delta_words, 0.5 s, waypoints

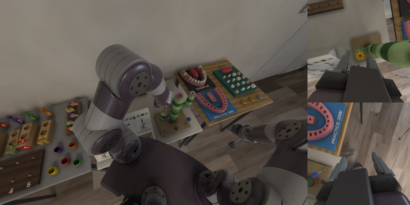R 492 669 220, 31 90 30, 71 -1 -70, 78. L 54 601 371, 4 92 38, 100 -1 -8, 52. Base. Head 25 57. Camera 888, 0 84 55, 100 0 0

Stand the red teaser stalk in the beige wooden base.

R right 0 tipaway 0 L left 164 down 8 away 117 ccw 33 tipleft 1 B500500500
